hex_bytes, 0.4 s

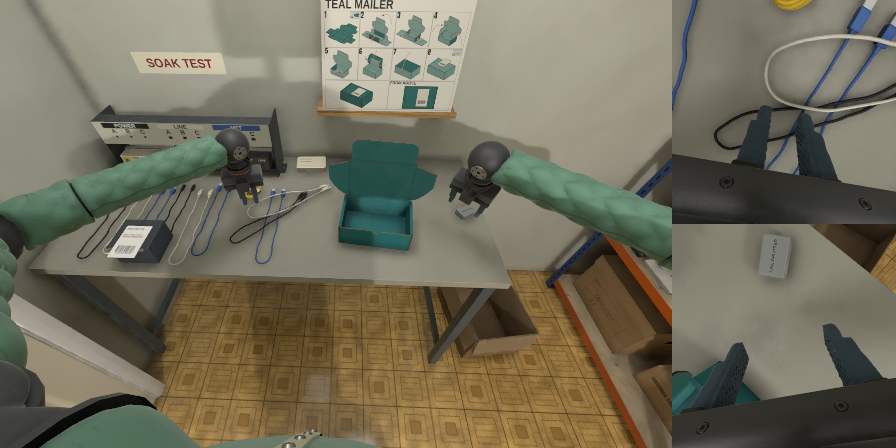R 375 605 614, 13 95 28, 75 9 -66, 72. L -273 649 684, 0 100 7, 98 -1 19, 24. Base. Head 10 48. Camera 736, 0 75 67, 100 0 0

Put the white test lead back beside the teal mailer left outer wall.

A25778923701613AF757E8677228528167547ADC78800800800800800
